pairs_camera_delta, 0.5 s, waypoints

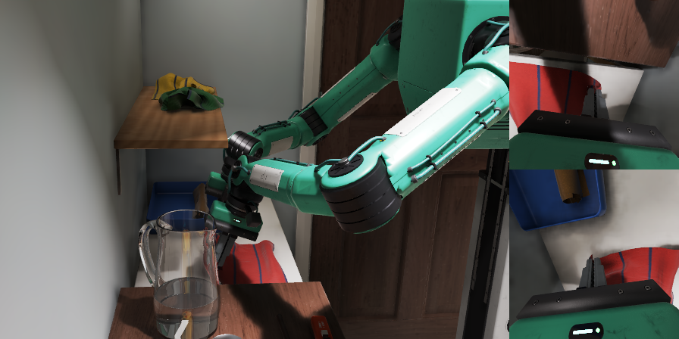R -99 135 1421, -36 90 25, 93 32 19, 3. L -78 197 1224, -37 90 24, -92 -32 -20, 2. Base. Camera 618, 2 -96 -30

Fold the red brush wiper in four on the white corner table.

R: position x=-42 y=+29 z=+5 rotation rx=+0.6 ry=+1.9 rz=-6.4 grip=+1 | L: position x=-42 y=+30 z=+5 rotation rx=+0.8 ry=+2.2 rz=-6.6 grip=+1 | base forward=+0 left=+0 turn_left=+0.0
